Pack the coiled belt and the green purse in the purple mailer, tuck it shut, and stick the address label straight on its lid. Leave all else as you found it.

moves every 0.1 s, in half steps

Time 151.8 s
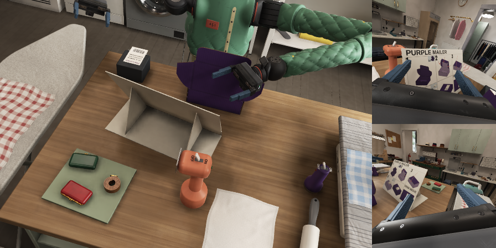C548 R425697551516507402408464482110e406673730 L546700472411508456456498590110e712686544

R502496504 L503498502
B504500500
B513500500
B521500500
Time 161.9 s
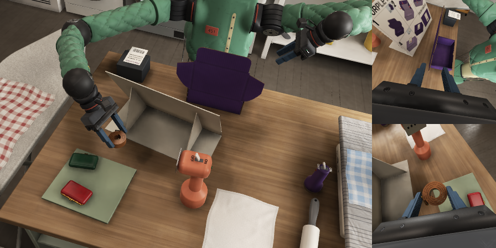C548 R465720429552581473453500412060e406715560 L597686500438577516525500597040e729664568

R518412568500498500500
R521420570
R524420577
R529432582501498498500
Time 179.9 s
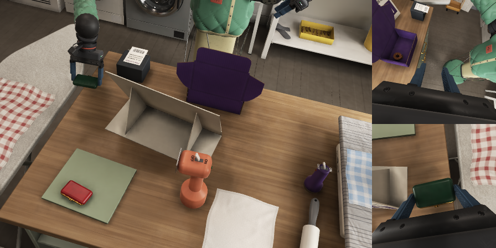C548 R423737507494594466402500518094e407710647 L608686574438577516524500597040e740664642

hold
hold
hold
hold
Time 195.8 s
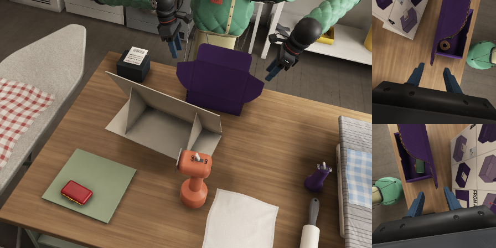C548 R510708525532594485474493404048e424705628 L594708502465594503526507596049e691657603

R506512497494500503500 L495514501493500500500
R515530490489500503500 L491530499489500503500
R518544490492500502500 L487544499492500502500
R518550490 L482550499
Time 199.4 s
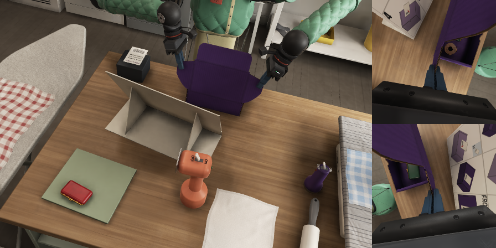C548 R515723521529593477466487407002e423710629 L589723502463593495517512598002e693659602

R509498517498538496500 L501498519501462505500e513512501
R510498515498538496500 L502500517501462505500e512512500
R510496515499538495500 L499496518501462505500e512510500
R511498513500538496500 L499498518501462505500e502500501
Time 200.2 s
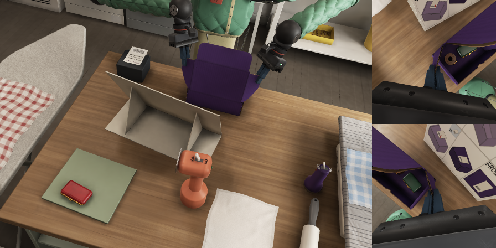C548 R519724527518590461420490441002e421707632 L588724509465591475460510591002e701657609

R515498511500536496500 L493498517502464504500e491504492
R514500508500538496500 L492500514501464505500e484500491
R516498505498538496500 L490500513501462505500e486506487
R518498506498538496500 L490496513500462504500e482502487
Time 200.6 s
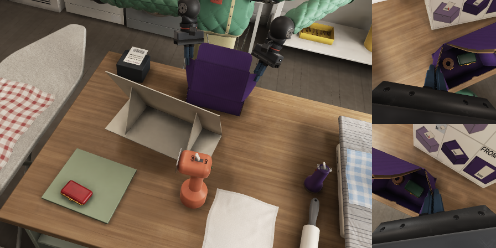C548 R522724528508589456405493470002e423704630 L587724512471590466433507574002e700655610

R517500507499538495500 L489498515500464504500e478498487
R515498506499538495500 L487498514501462505500e480506483
R515498506498536496500 L487498514499462506500e477502484
R519500504496538495500 L486500513499462506500e472492488
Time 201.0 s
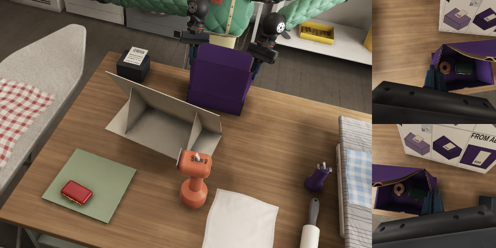C548 R526724529498589454400496498002e427702627 L584724514479589459414504552002e698653610

R516498505494538494500 L486498513496464507500e475502483
R518502506493536496500 L487502514496464507500e479510481
R516506509488530497500 L491506516490468508500e484504488
R515508514481524501500 L493508519485474510500e494510490
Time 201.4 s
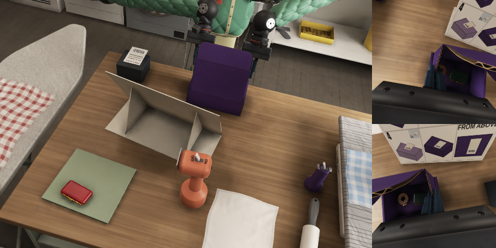C548 R529725530488587451403499522002e431700623 L582725516486587452404501530002e695651609

R510514522472514504500 L499514525475486511500e518528490
R508520526465504508500 L505520526466496510500e527530493
R508524526463500508500 L508524526464500509500
R506526525462500510500 L505526524464500509500e531552483
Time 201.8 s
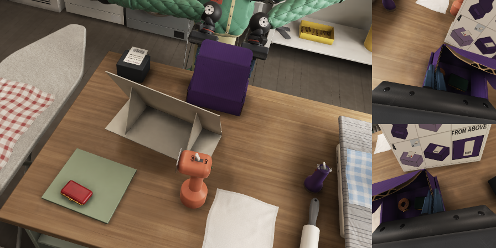C548 R531730535480571432405502530002e428702625 L582730521483571431402498522002e702655610

R504530521462500510500 L504530521464498509500e536580470
R504530516464500509500 L506532517464500509500
R504530516464500509500 L504530516464500509500
R503528515467500509500 L503528515467500509500
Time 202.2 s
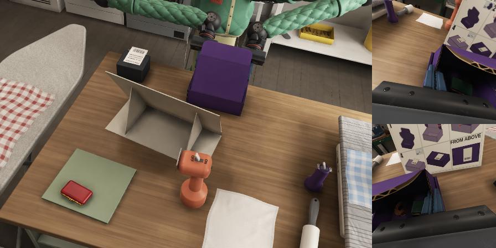C548 R532736538476551417404503529002e427707625 L583736525480551416402497522002e710670606

R500522512474500505500e502522492 L500522512475500506500e502548476
R501516510481500505500 L500514507482500503500e498536480
L501506505492500502500e495518488
hold
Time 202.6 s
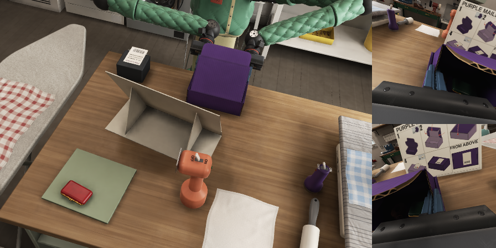C548 R533740540474534410404504529002e427710625 L583740527477534409403496523002e711677603

hold
R499498502
hold
hold
L497498501
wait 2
R499498502500500500540
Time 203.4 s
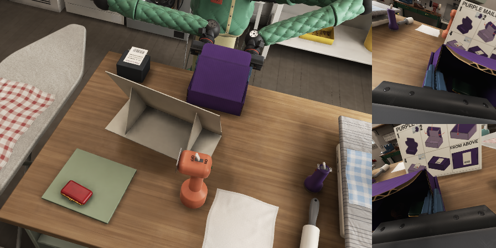C548 R533740540474534410404504529002e427710625 L583740527478534409403496522002e711677603

R499498502500500500540
R499498502500500500540
R501498503500500500540
R501496503498500499540
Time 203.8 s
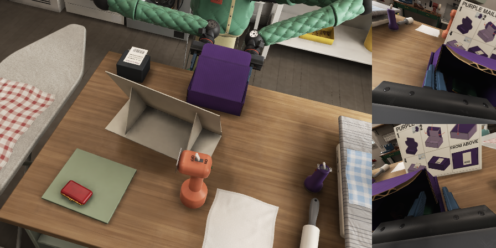C548 R533740540474534410404503529042e427710625 L583740527477534409403496522002e711677603

R499496502498500499540
R498496503500500500538
hold
R499496506
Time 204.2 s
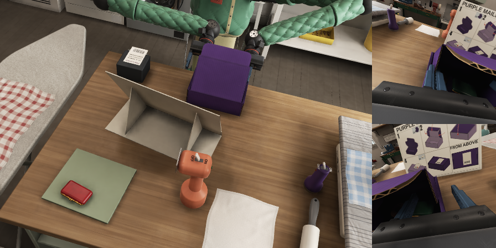C548 R533740540474534410404504529084e427710625 L583740527477534409403496522002e711677603

R499490525
R497482545503498499500
R485482549506492494500
R472486544509484489500
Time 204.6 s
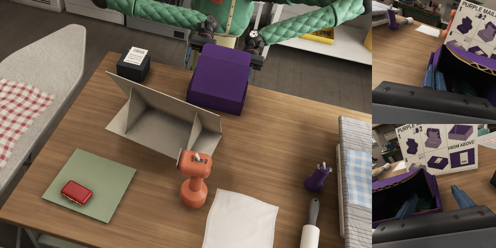C548 R532738548477536410404505526084e423709629 L583740527477534409403496523002e711676603

R460492532514476485500e427510580
R455498518516472481500e426514591
R457498507517472480500
R463498499518472478500
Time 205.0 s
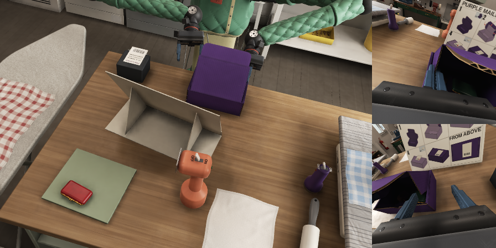C548 R523737552500548412402515509084e407712648 L583740527478534409403496522002e711677603

R471496490517472480500
R476496481517472480500
R484496472517472480500
R488494465517470480500e487504522
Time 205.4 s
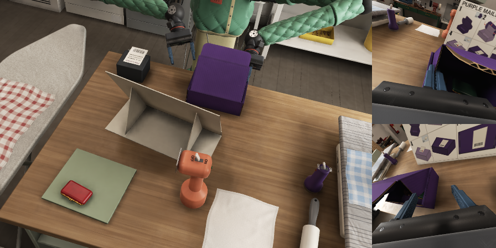C548 R518737549522556420404529494084e399714660 L583740527478534409403496522002e711677603

R492494463517470480500e495500509
R491492460515472479500e502504497 L501498503
R494494459515474479500
R496494459517472480500
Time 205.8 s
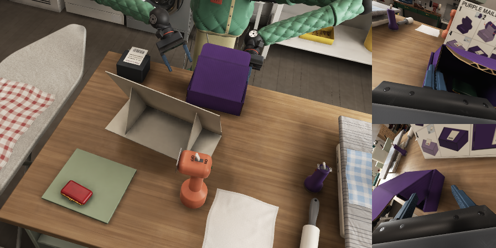C548 R515737539550559437415547477084e398715662 L583740527478534409403496522002e711677603

R504494458516472481500
R516496454515472479500
R529504450515472479500
R536508447516472481500
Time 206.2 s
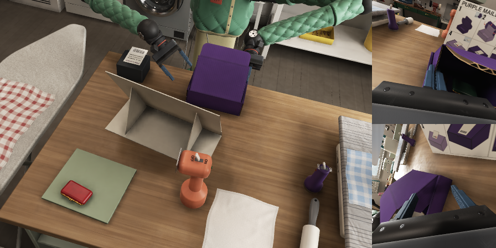C548 R518737528570556456429562467084e403721652 L583740527478534409403496522002e711677603

R542510444517472480500
R546510446517472480500
R552516459513476482500
R557522471511480485500
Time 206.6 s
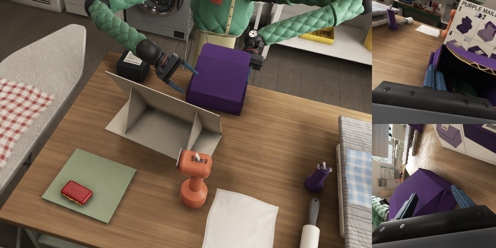C548 R525739518583550477445574463084e415732635 L583740527478534409403496522002e711676603

R550526490507490492500
R538520506502496497500
R518510508
hold
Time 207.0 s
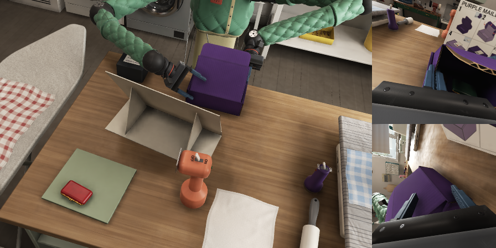C548 R535745515587546485452579462084e420737630 L583740527478534409403496522002e711676603

R502498504
hold
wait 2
L502498501500500500540
L502498501500500500540
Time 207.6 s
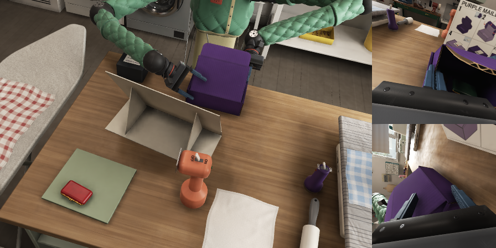C548 R535745516587546485452579462084e420737630 L583740527477534409403496523002e711676603

L502498501500500500540
L502498501500498500540
L501496503500500500520
hold
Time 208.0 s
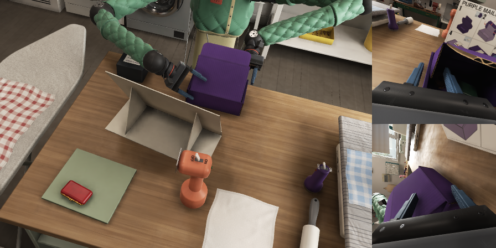C548 R535745516587546485452579462084e420737630 L583740527477534409403496523050e711677603

hold
hold
L504494514503500499500
L510486534505500499500
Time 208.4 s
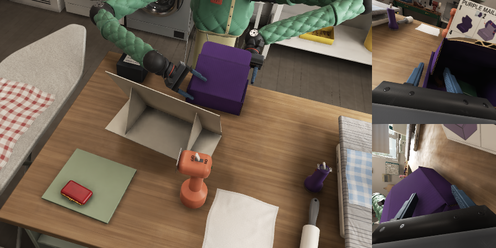C548 R535745516587546485452579462084e420737630 L584740529477536409403496523050e711676604

L511474560509502496500e513474521
L508462581516504493500e513454533
L492450586519504491500e496442530
L467442580522504490500e470432520
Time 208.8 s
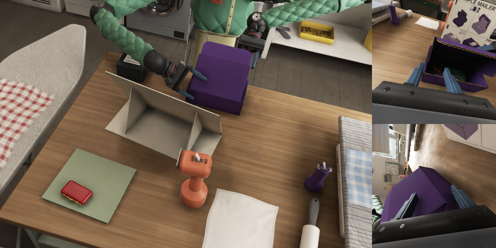C548 R535745516587546485452579462084e420737631 L583731545477547415403499525050e714667611

L443440566524504491500e444424509
L425436549523502493500e426424500
L420438530520500493500e416436493
L419442515519500495500e416448485
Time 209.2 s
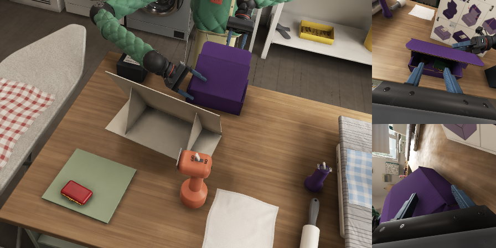C548 R535745516588546485452579462084e420737630 L567719554479561424404500526050e701650614

L429448507516502496500e426464484
L447462504511502497500e442480485
L473478503505500499500
L492488502
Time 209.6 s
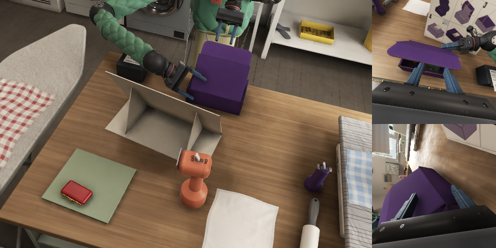C548 R535745516588546485452579462084e420737630 L557712554480567429404500527050e689643613

hold
hold
hold
hold
